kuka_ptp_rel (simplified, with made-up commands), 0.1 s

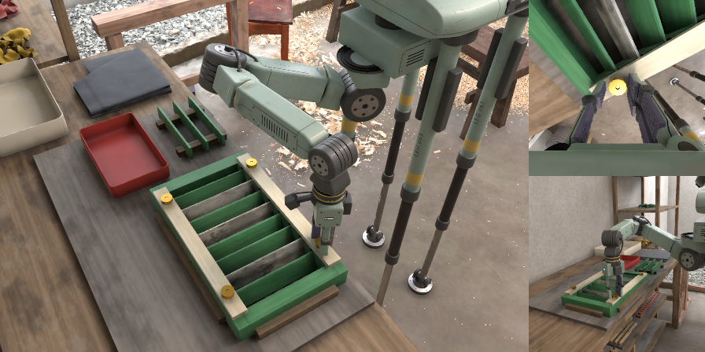R joints 26 109 -80 123 -69 88 132, 524 244 101, 0 0 -100, -55 -84 0, 35. Torso joints 586. Base. Camera 1007 747 981, -39 -59 -71, -83 56 0

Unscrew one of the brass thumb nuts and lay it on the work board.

PTP_REL {A1 0.09, A2 0.47, A3 -0.35, A4 -0.06, A5 0.26, A6 -0.62, A7 3.59}
GRIP(0.4)
